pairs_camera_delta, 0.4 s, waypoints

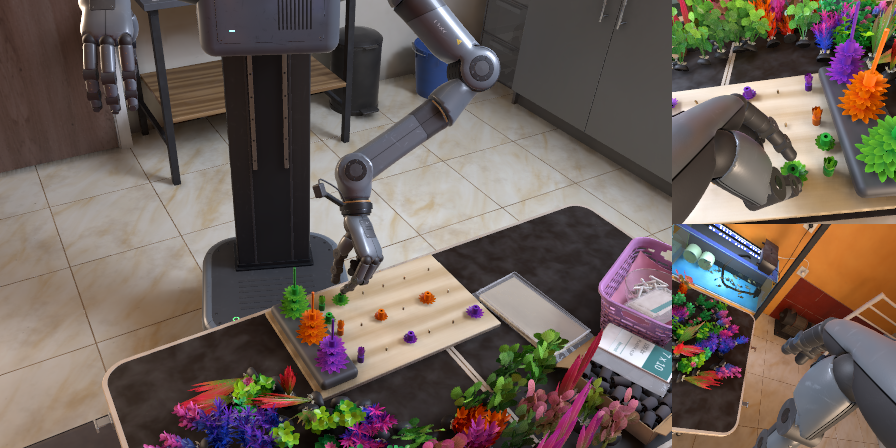R -303 -203 950, -3 80 60, 15 60 -79, 96, tips 17 -13 122, 29 106 123, 6 107 125, -18 107 121. L 13 116 1307, -43 83 35, -68 -55 48, 6, tips 16 -31 124, 25 -62 125, 6 -44 75, -13 -40 66. Camera 929, 3 -80 -60

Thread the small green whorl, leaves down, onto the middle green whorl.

R: position x=+0 y=+1 z=+0 | L: position x=+3 y=+20 z=+7 rotation rx=-0.3 ry=+0.1 rz=+0.0 grip=-3 thumb thumb_x=+1 thumb_y=-4 thumb_z=+0 index index_x=+0 index_y=+3 index_z=+0 middle middle_x=+0 middle_y=+0 middle_z=+0 ring ring_x=+0 ring_y=+0 ring_z=-1
